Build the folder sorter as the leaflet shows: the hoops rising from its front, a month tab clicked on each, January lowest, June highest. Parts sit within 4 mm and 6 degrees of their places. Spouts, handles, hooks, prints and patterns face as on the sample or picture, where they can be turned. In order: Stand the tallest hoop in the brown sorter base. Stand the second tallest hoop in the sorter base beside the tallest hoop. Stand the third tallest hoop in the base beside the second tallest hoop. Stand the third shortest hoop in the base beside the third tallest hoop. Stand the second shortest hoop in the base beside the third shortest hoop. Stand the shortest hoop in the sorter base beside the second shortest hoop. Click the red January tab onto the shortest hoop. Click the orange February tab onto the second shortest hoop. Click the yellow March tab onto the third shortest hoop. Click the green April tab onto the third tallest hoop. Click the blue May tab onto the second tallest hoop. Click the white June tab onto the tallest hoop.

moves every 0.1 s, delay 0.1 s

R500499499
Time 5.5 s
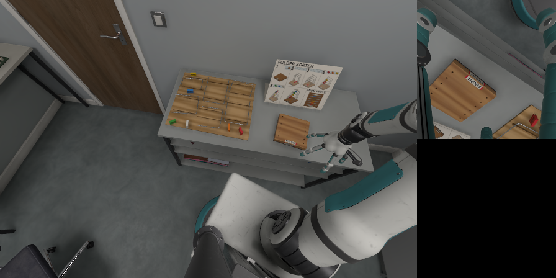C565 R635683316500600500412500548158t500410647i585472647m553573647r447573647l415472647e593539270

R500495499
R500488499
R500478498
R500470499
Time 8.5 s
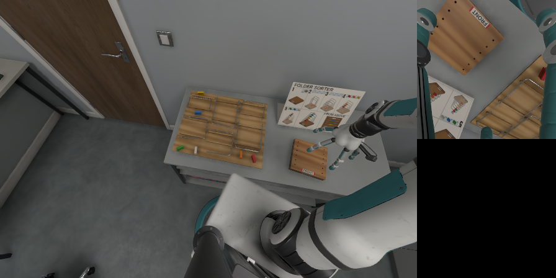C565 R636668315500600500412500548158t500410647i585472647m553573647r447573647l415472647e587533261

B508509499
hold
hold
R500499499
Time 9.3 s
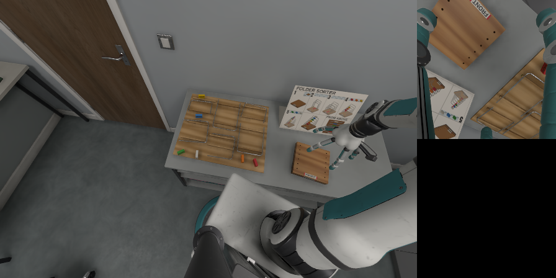C565 R635668316500600500412500548158t500410647i585472647m553573647r447573647l415472647e587533263

hold
R500500499
R500503499e500504501
R500508499e500509500
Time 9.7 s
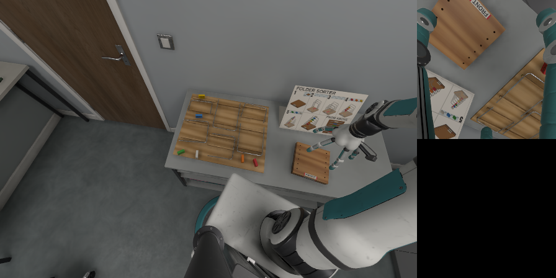C565 R635668316500600500412500548158t500410647i585472647m553573647r447573647l415472647e587533263

R500513499e500514500
R500517499e500518500
R500522498e501521501
R500524498e502522502
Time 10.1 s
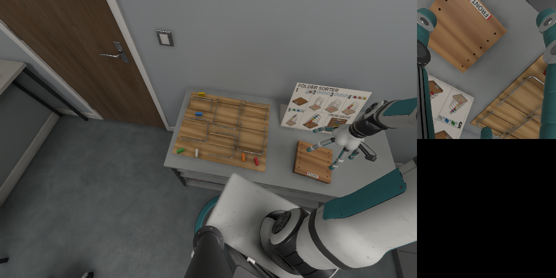C565 R636669316500600500412500548158t500410647i585472647m553573647r447573647l415472647e587534263

R500523498e502521502
R500519499e500520500
R499519499e500520500
R499518499e500520500
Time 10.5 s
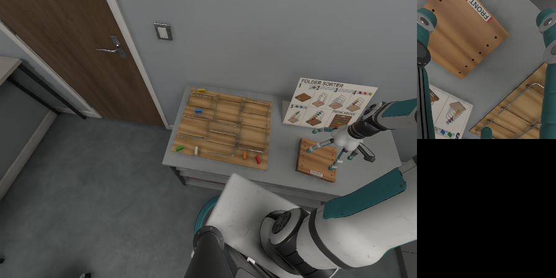C565 R635670316500600500412500548158t500410647i585472647m553573647r447573647l415472647e587534264

R500518499e500520500
R500519499e500520500
R500518499e500520500
R500519499e500520500
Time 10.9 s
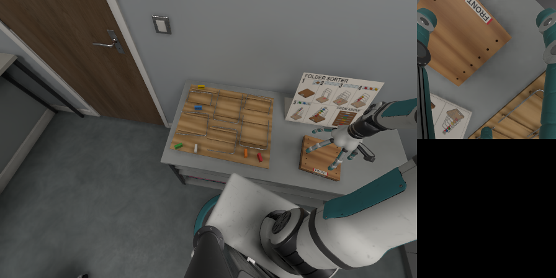C565 R635670316500600500412500548158t500410647i585472647m553573647r447573647l415472647e587534264

R500518499e500520500
R500519499e500520500
R500519499e500520500
R500520499e500521500
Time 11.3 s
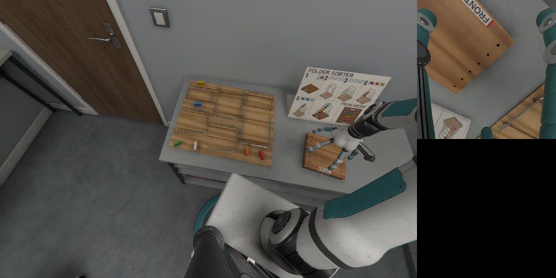C565 R635670316500600500412500548158t500410647i585472647m553573647r447573647l415472647e587534264

R500520499e500521500
R500520499e500521500
R500520499e500521500
R500520499e500521500
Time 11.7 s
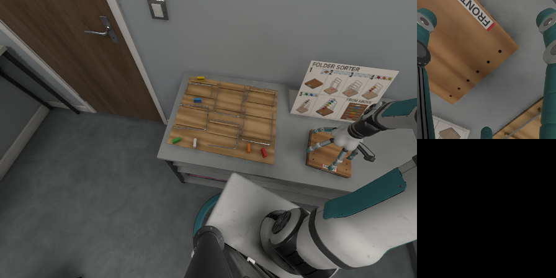C565 R635670316500600500412500548158t500410647i585472647m553573647r447573647l415472647e587534264

R500518499e500520499
R500515499e498519498
R500511499e497516497
R500506498
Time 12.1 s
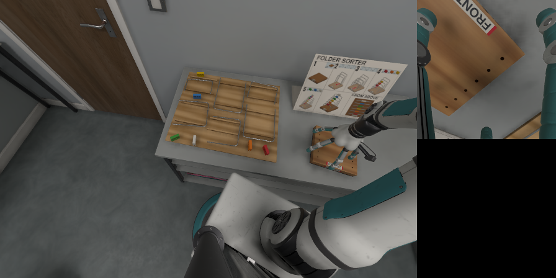C565 R635668316500600500412500548158t500410647i585472647m553573647r447573647l415472647e587533263

hold
R500500499
hold
hold
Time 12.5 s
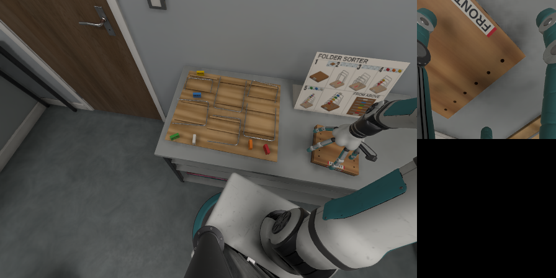C565 R635668316500600500412500548158t500410647i586472647m553573647r447573647l415472647e587533263

hold
Ri502500499l498500499
Ri509497496l491497496
Ri513496493l487496493
Ri517494490l483494490
Ri513496492l487496492
Ri512496491l488496491
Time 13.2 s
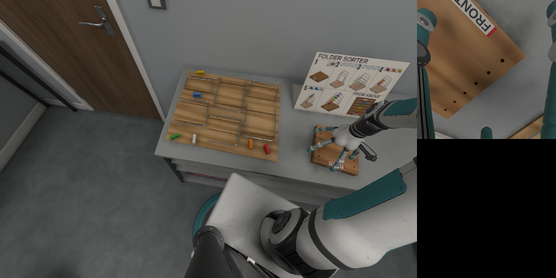C565 R635668316500600500412500548158t500410647i600468639m553573647r447573647l400468639e587533263

Ri510497492l490497492
Ri508497493l492497493
hold
R497499501500498500500t500503500m498497500r502497500
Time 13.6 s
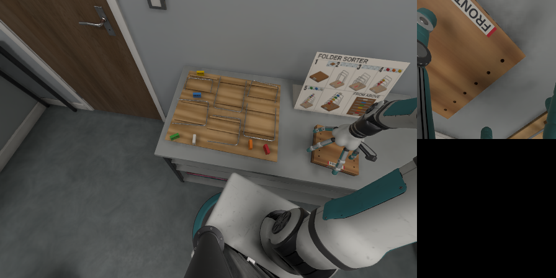C565 R635668316500600500412500548158t500410647i611464630m553573647r447573647l389464630e587533263

R491499504500495500500t500507500m496494500r504494500
R480500510499489500500t500510500m494492500r506492500
R467500518499482500500t500511500m494492500r506492500
R456500525499476500500t500509500m494492500r506492500
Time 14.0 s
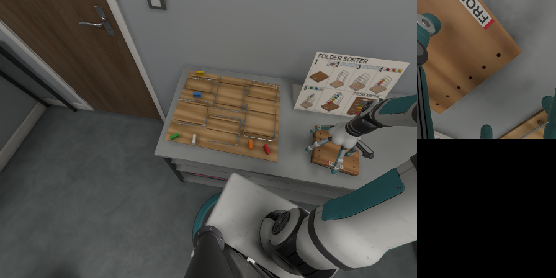C565 R629668320500600499407501537146t500419647i612463629m548566647r452566647l388463629e583533265

R447500529499471500500t500507500m494491500r506491500
R443500531500469500500t500505500m494491500r506491500
R443500532500469500500t500505500m494491500r506491500
R443501532500469500500t500506500m493491500r507491500
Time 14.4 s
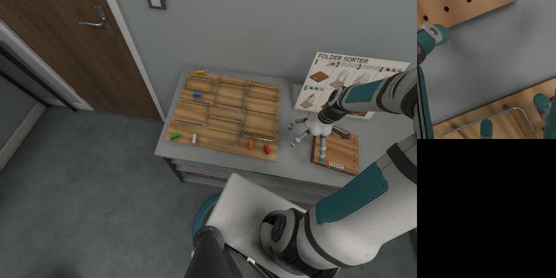C565 R606668333502600498400502494124t500428647i612463629m541555647r459555647l388463629e575533270

R443501532501469500500t500507500m493491500r507491500
R443500532502469500500t500508500m493491500r507491500
R443500532502470500500t500508500m493491500r507491500
R443500532502471500500t500508500m493491500r507491500
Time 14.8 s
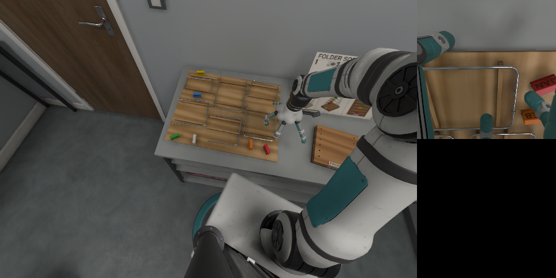C565 R581669347504600500414503449101t500436647i612463629m533545647r467545647l388463629e566535277

R444501531503472500500t500508500m493490498r507490498
R444500532504472500500t500508500m493490494r507490494
R444500532504473500500t500509500m493490490r507490490
R444501531504474499500t500510499m494491488r506491488
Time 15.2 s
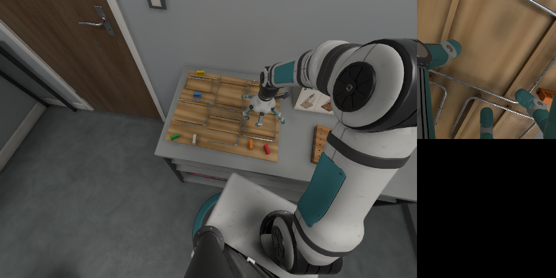C565 R556669361505600505443507418075t500446647i612463629m524533643r476533643l388463629e556539283

R446502530504476499500t500511497m494492491r506492491
R453504527504480500500t500512493m494492495r506492495
R464507521504485500500t500511490m494491498r506491498
R477508513503490500500t500510488m494491499r506492499
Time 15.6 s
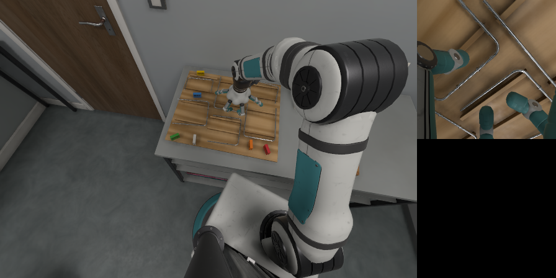C565 R536671373504599510471511405052t500458644i612463629m518525633r482525633l388463629e549544289

R489508505502495501500t500510492m494491500r506491500
R497505501501498501500t500510496m497496500r503496500
R500501500t500508499m497496500r503496500
Rt500507500
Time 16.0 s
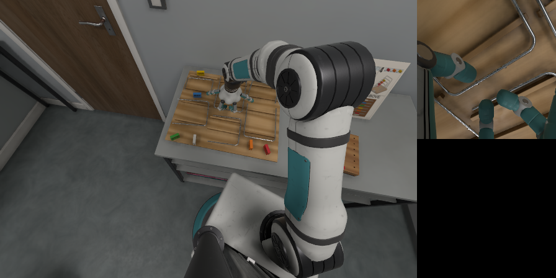C565 R529674377503599513481514403027t500472633i612463629m511515633r489515633l388463629e546547292

Rt500505500
Rt500506500
Rt500505500
Rt500501500
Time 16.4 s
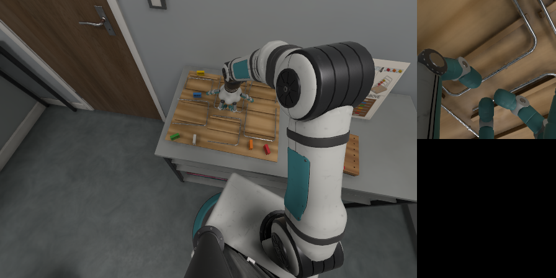C565 R529674377503599513481514403019t500480633i612463629m510513633r490513633l388463629e546547292

R502499499t500503498i499501501m498498498r502497498l501501501
Rt500502500i501500500m500501500r501500500l499500500
Rm500501500r500501500
Rr499501501
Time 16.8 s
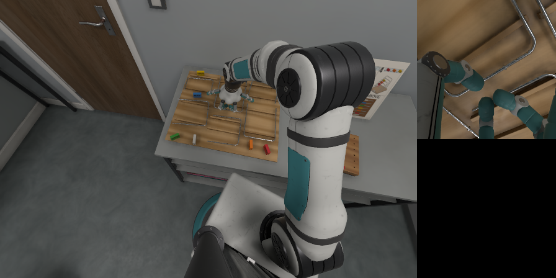C565 R530674377503599513481514403016t500483632i613463629m509513632r491513632l387463629e546547292

hold
hold
R500502498
R500506497
R500513497
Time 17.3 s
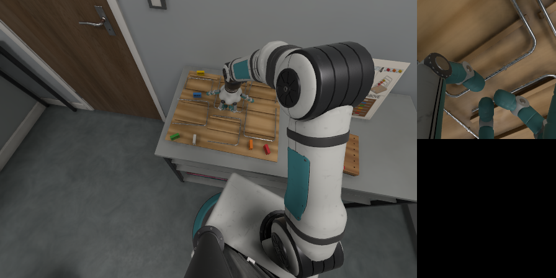C565 R530676377503599513480514403017t500483633i613463629m510513632r490513633l387463629e546548292

R500518497
R500518497
R501515497
R501510498
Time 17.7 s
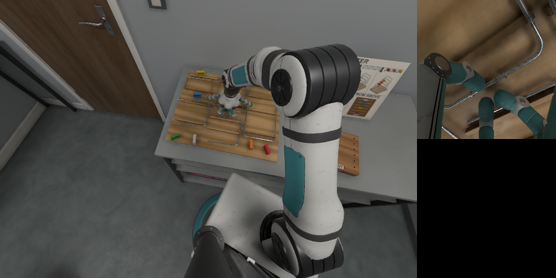C565 R530684376503599513480514403017t500483633i613463629m510513632r490513633l387463629e545551296

R500505498
R500501499
hold
hold
hold
